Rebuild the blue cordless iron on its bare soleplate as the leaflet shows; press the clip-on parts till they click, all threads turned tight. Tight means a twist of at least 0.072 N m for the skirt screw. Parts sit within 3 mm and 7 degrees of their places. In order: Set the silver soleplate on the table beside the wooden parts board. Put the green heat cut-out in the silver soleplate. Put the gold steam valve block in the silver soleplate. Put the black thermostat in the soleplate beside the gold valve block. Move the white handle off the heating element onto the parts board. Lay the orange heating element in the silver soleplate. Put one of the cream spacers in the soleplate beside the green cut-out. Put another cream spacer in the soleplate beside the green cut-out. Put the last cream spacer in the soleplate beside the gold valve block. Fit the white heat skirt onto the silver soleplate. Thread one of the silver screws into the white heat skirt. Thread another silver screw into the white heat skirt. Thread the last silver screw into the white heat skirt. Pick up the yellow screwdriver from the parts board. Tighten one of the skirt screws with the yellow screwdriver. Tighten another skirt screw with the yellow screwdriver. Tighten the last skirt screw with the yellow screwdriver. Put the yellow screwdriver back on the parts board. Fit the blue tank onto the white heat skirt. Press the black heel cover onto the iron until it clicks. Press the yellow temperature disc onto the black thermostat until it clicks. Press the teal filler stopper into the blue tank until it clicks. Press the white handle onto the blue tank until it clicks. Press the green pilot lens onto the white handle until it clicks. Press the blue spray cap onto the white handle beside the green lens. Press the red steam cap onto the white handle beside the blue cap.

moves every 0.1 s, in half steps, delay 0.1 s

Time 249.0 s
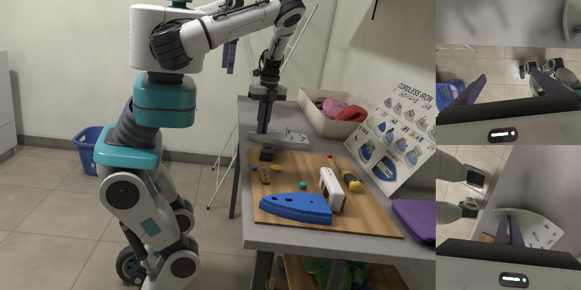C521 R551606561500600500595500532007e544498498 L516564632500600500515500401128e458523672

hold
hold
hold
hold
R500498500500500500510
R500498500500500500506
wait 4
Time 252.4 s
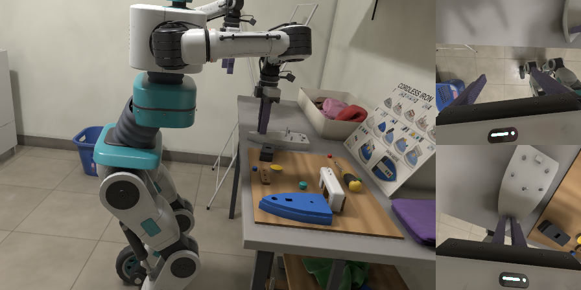C521 R551606561500600500533500406013e552519488 L516564632500600500515500401128e458523672

R500500500500386500500
R500500500500386500500
R500500500500412500500
R500500500500458500500
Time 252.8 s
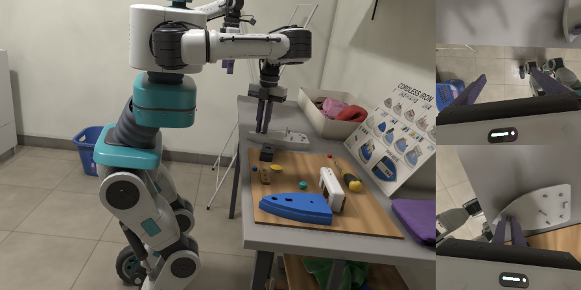C521 R551606561500600500592500462013e552521488 L516564632500600500515500401128e458523672

R500500500500488500500
hold
hold
R500500500500502500486
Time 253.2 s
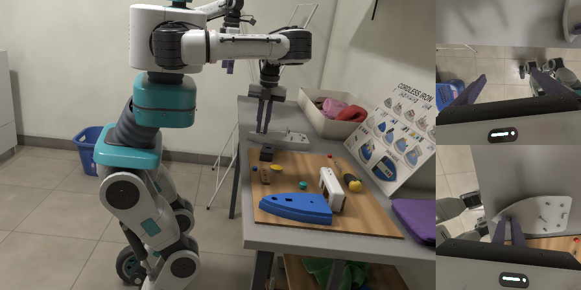C521 R551605561500600500596500472013e552521488 L516564632500600500515500401128e458523672

hold
hold
hold
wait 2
R500500500500526500500
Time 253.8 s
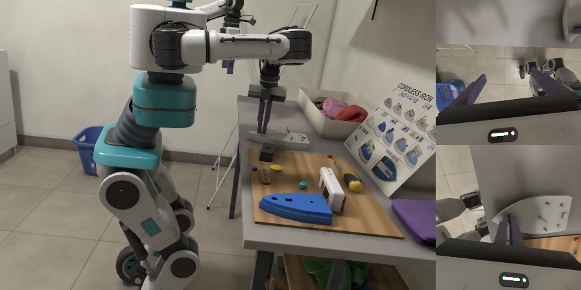C521 R551605561500600500596500472007e552521488 L516564632500600500515500401128e458523672

R500500500500572500500
R500500500500604500500e498486506
R500500500500612500500
R499500502500614500500
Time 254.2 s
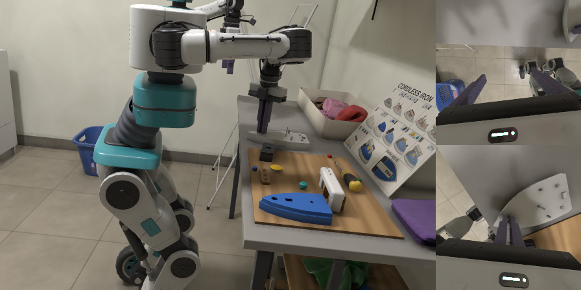C521 R551606561500600500573500431007e552520488 L516564632500600500515500401128e458523672

R499500502500614500500
R499500502500614500500
R498500499500616500500
R498500499500616500500
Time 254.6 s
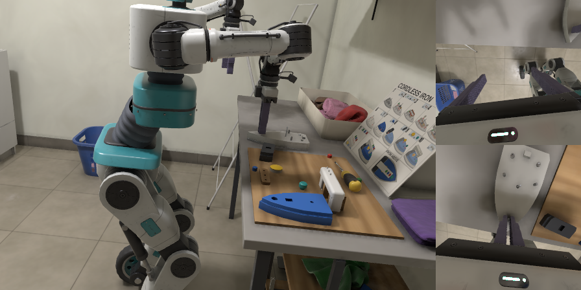C521 R551606561500600500495500400007e552518489 L516564632500600500515500401128e458523672

R500500500500614500500e497484500
R500502500500614500500
R500502500500614500500
R500502500500614500500
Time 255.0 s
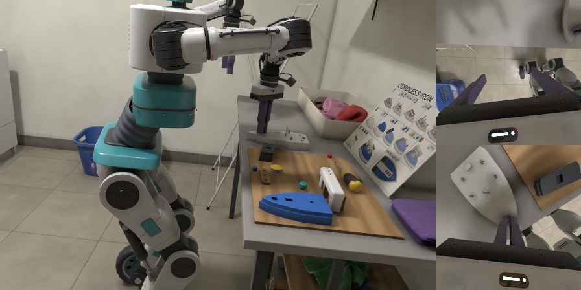C521 R551606561500600500420500440007e551515489 L516564632500600500515500401128e458523672

R500502500500614500500
R500502500500614500500e495480506
R500502500500616500500
R500502500498616499500
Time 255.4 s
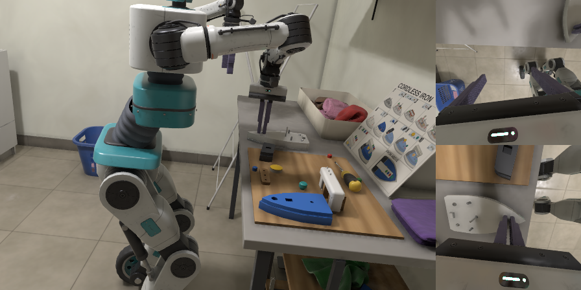C521 R551606561499600500403499522007e551512490 L516564632500600500515500401128e458523672

R500502500498614499500
R500502500500614500500
R500502500500614500500
R500502500498614499500
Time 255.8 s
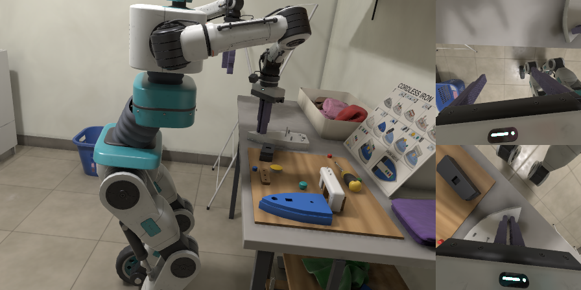C521 R551606561500600500445500584007e550509492 L516564632500600500515500401128e458523672

R500502500498614499500e489474514
R500502500500614500500
R500502500500616500500
R500502500498616499500
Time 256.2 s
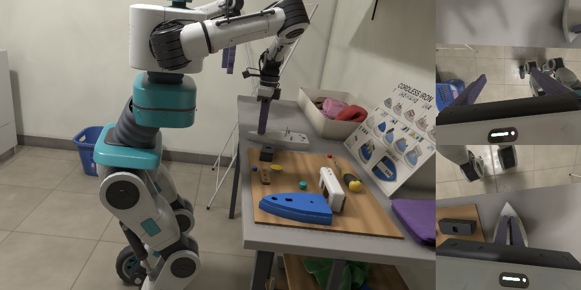C521 R551606561500600500539500592007e548504494 L516564632500600500515500401128e458523672

R500502500498614499500
R500502500500588500500
R500502500500542500500
hold
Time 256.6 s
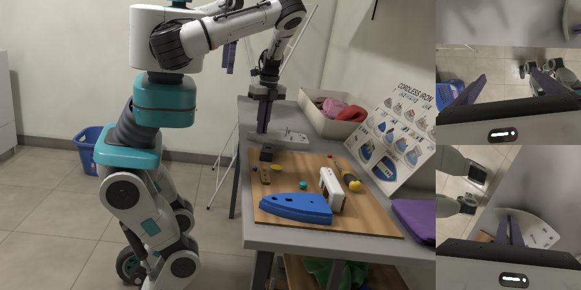C521 R551606561500600500591500542007e545499497 L516564632500600500515500401128e458523672

hold
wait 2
R500502500500500500510
R500502500500500500506
hold
